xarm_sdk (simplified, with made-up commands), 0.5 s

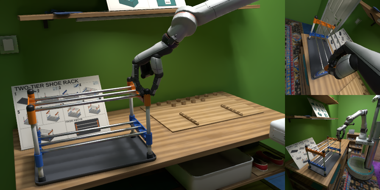R 384 608 293, 2 3 -100, 70 71 3, 16, tips 20 47 176, 34 83 178, 9 84 177, -14 60 81, -31 59 73. Base. Camera -603 1044 602, 88 -37 -29, -40 -92 -4
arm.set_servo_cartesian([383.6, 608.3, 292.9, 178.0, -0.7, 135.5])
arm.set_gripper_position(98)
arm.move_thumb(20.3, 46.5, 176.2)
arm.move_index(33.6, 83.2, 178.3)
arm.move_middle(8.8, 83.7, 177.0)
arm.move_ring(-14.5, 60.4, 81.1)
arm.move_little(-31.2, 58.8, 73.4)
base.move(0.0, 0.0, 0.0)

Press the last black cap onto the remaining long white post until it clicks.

arm.set_servo_cartesian([382.2, 607.4, 269.3, 177.9, -0.6, 135.5])
arm.set_gripper_position(0)
arm.move_thumb(25.3, 77.0, 165.8)
arm.move_index(30.7, 66.4, 171.9)
arm.move_middle(8.5, 71.4, 171.5)
arm.move_ring(-14.5, 60.9, 79.4)
arm.move_little(-31.1, 59.8, 72.4)
base.move(0.0, 0.2, 0.0)
